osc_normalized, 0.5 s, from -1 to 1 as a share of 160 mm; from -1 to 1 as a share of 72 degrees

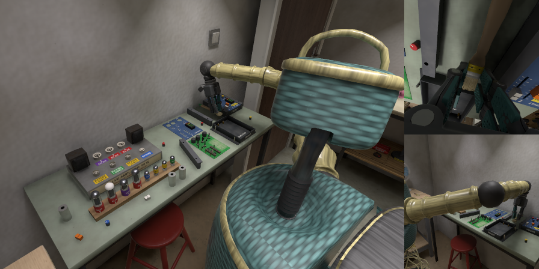R 813 -445 61, -34 -7 -94, 21 -98 0, 24. Base. Camera -89 347 741, 64 -50 -59, -59 -81 5

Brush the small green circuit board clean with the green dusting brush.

[-0.137, 0.083, 0.241, 0.059, -0.089, 0.542, 0.74, 0.000, 0.000, 0.000]
